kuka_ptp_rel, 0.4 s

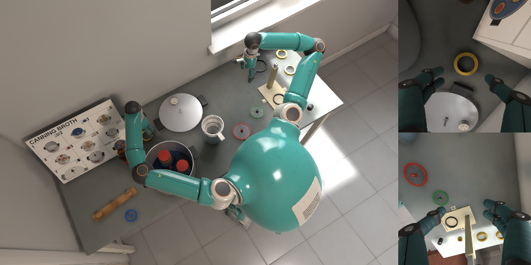R joints 143 104 -84 121 119 -104 86, 383 -324 215, 0 0 -100, 81 -59 0, 69, tips 0 -44 145, 12 43 147, -12 43 147. L joints 120 60 -79 74 -80 91 46, 621 205 82, 0 -1 -100, 100 8 0, 75, tips 0 47 145, 12 -46 147, -12 -46 147. Torso joints 350. Base. Camera -45 428 1424, 30 -27 -92, -75 -66 -5

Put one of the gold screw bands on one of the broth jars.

R: PTP_REL {A1 -0.01, A2 -0.07, A3 -0.01, A4 -0.05, A5 -0.01, A6 0.01, A7 0.01}
R: GRIP(69.9)
L: PTP_REL {A1 -1.46, A2 -0.21, A3 -0.26, A4 -0.19, A5 -0.70, A6 -1.44, A7 -0.43}
L: GRIP(75.5)
